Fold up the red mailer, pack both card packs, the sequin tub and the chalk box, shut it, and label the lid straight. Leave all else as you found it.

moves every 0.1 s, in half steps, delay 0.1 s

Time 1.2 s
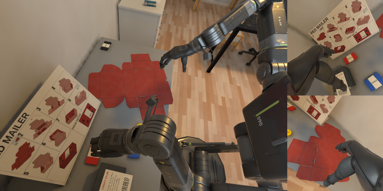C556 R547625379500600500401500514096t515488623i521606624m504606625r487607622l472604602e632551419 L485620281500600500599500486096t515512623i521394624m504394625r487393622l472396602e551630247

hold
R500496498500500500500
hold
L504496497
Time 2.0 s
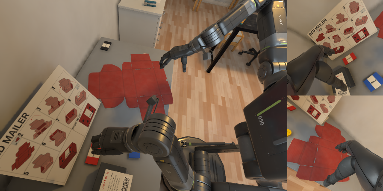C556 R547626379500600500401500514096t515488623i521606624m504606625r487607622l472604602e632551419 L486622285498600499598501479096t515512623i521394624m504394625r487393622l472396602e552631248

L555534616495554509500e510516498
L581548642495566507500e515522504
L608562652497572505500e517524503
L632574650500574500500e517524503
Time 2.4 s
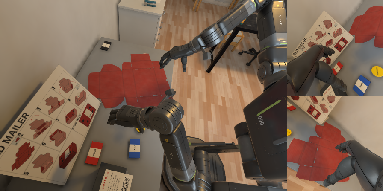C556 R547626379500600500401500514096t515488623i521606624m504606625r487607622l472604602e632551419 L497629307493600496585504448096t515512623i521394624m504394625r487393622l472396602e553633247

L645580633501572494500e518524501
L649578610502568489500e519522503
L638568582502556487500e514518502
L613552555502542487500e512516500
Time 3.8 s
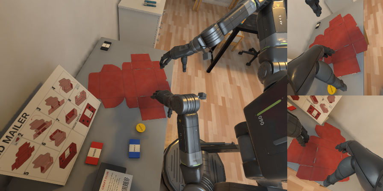C556 R547625379500600500401500514096t515488623i521606624m504606625r487607622l472604602e632551419 L537650338500600500539500408096t515512623i521394624m504394625r487393622l472396602e558640248

hold
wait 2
R502498500502498500500
R503500504502496498500e505516507
R503500508504494497500e508528513
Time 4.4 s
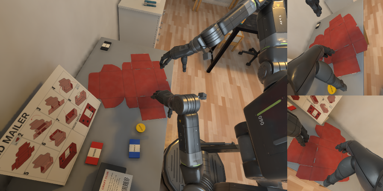C556 R547625379500600500401500514096t515488623i521606624m504606625r487607622l472604602e632551419 L537650337500600500539500408096t515512623i521394624m504394625r487393622l472396602e558640248

R504502513503490495500e511540518
R505504519505488495500e516548522
R510508523505484493500e518556521
R512512524505480491500e520566523
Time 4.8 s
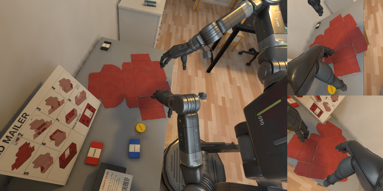C556 R548627383504600503400504506096t515488623i521606624m504606625r487607622l472604602e635560423 L537650337500600500539500408096t515512623i521394624m504394625r487393622l472396602e558640248

R517514526504476489500e522578523
R521518527502472487500e524586520
R525522528500468490500e529592515
R527524528498462490500e533596513
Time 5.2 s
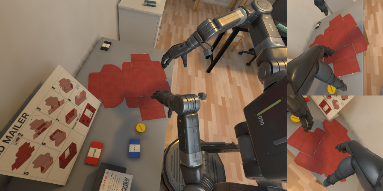C556 R552630389510599506401511488096t515488623i521606624m504606625r487607622l472604602e640576427 L537650337500600500539500408096t515512623i521394624m504394625r487393622l472396602e558640248

R533528525497458492500
R536532520495456493500
R535532516491454495500e529598493
R535532514490452500500e530592487
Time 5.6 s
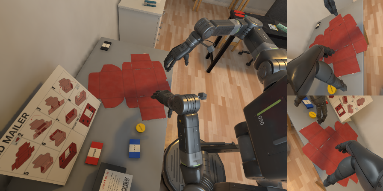C556 R558636393513599505408514464096t515488623i521606624m504606625r487607622l472604602e644591427 L537650337500600500539500408096t515512623i521394624m504394625r487393622l472396602e558640248

R536534510487452504500e531592480
R538534506485454509500e532594474
R535532502486456511500e525586471
R532530498484458515500e523578468
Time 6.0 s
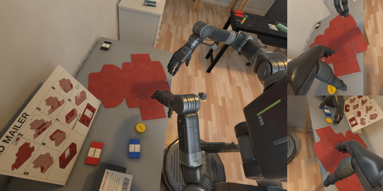C556 R564643395508600499423506436096t515488623i521606624m504606625r487607622l472604602e650609424 L537650337500600500539500408096t515512623i521394624m504394625r487393622l472396602e558640248

R528524495485462517500e519568468
R525522494487466517500e517558471
R521520494489472516500e514548473
R517516495490478514500e512538476
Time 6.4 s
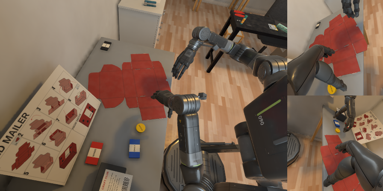C556 R569648394498600490442491419096t515488623i521606624m504606625r487607622l472604602e654623417 L537650337500600500539500408096t515512623i521394624m504394625r487393622l472396602e558640248

R511510496492484512500e507530481
R507506495495488509500e504520487
hold
hold
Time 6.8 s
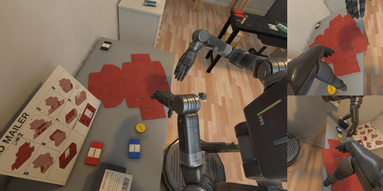C556 R571650393491598485452483414096t515488623i521606624m504606625r487607622l472604602e656630413 L537650337500600500539500408096t515512623i521394624m504394625r487393622l472396602e558640248

hold
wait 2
R502496498
hold
hold
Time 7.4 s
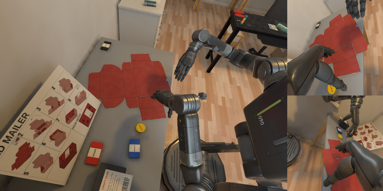C556 R571650393492599485452483414096t515488623i521606624m504606625r487607622l472604602e656630413 L537650337500600500539500408096t515512623i521394624m504394625r487393622l472396602e558640248

R499498496
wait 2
Lm500501500
Li498500500m500515500r500508501l500501501
Li496500500m500547485r500538496l502520507
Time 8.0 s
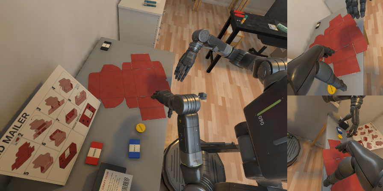C556 R571650393492599485452483414096t515488623i521606624m504606625r487607622l472604602e656630413 L537650337500600500539500408096t515512623i521394624m504394625r487393622l472396602e558640248

Li495500500m501555465r502563471l505552498
Lm502540454r502553451l507562471
Li498500500m502517465r502525452l505540452
Lr501504474l502513464
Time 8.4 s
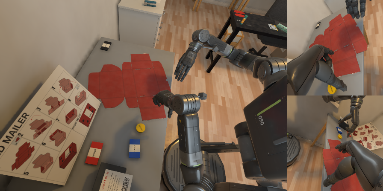C556 R571650393492599485452483414096t515488623i521606624m504606625r487607622l472604602e656630413 L537650337500600500539500408072t515512623i516396624m505454584r489459583l478458588e558640248

Ll500500483
Lr500500498l500499496
Rm500499500 Lr500500498l500499497
Ri498500500m500485500r500492501l500499501
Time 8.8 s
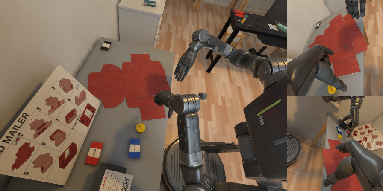C556 R571650393492599485452483414096t515488623i521606624m504606625r487607622l472604602e656630413 L537650337500600500539500408072t515512623i515394624m506457575r490460568l478462561e558640248

Ri496500500m500453485r500462496l502480507
Ri495500500m501445465r502437471l505448498
Rm502459453r502448450l507438471
Ri498500500m502483465r502475452l505460452
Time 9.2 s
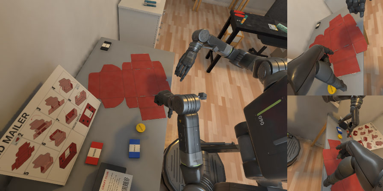C556 R571650393492599485452483414080t515488623i517606624m504560610r487565615l474579609e656630413 L537650337500600500539500408072t515512623i515394624m506457575r490460566l478461560e558640248

Rr501496474l502487464
Rl500500483
Rl500501496
Rr500500499l500501497 B500498501
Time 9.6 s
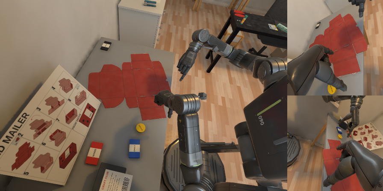C556 R571650393492599485452483414071t515488623i515605624m506543575r490540568l478538563e656630413 L537650337500600500539500408072t515512623i515394624m506457575r490460566l478461560e558640248

B500492504
Rr500500499 B499484509
B499474514
B499466519
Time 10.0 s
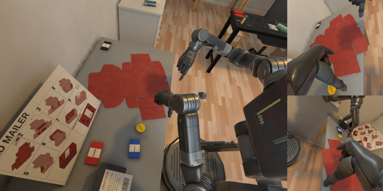C556 R571650394492599485453483413072t515488623i515606624m506543575r490540567l478539560e655630416 L537650338500600500540500408072t515512623i515394624m506457575r490460566l478461560e559640250

B499458523
B499451526
B499445529
B499442532
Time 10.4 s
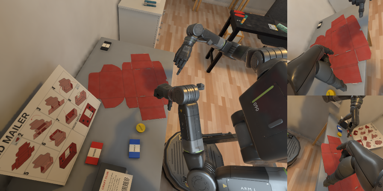C556 R567650406493599485458483411072t515488623i515606624m506543575r490540566l478539560e650630433 L537650349500600500545500411072t515512623i515394624m506457575r490460566l478461560e564640262

B499439534
B500437535
B500437534
B499437534
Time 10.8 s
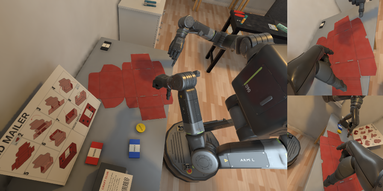C556 R560650424494599484467483407072t515488623i515606624m506543575r490540566l478539560e640630458 L535650364500600500553500415072t515512623i515394624m506457575r490460566l478461560e571640279

B499440532
B499445530
B499450527
R499498496500500500500 B499456524
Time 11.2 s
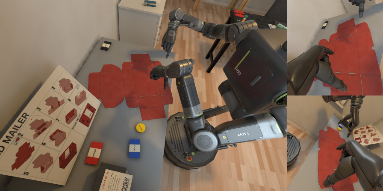C556 R551650441496598483475483405072t515488623i515606624m506543575r490540566l478539560e627630482 L532650379500600500561500421072t515512623i515394624m506457575r490460566l478461560e575640297

B499462521
B499471516
B499480511
B500489506
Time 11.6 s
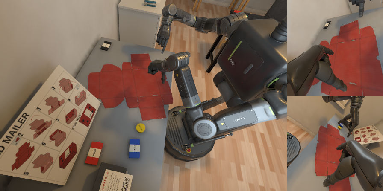C556 R544650452497598483482482403072t515488623i515606624m506543575r490540566l478539560e617630499 L529650389500600500566500425072t515512623i515394624m506457575r490460566l478461560e578640310

hold
hold
hold
hold
